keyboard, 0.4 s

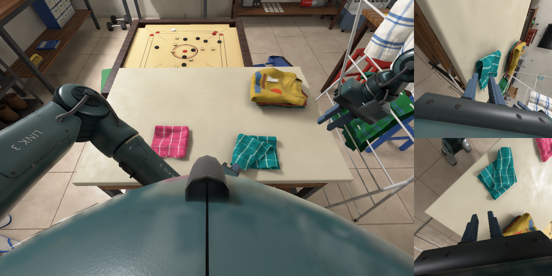R 336 412 340, -32 94 9, -83 -33 45, 22. L 79 517 240, 43 56 71, 29 -83 48, 24. Base. Head 0 55. Camera 1353, 0 82 57, 100 0 0

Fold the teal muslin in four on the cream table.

L> d8 f10 w13
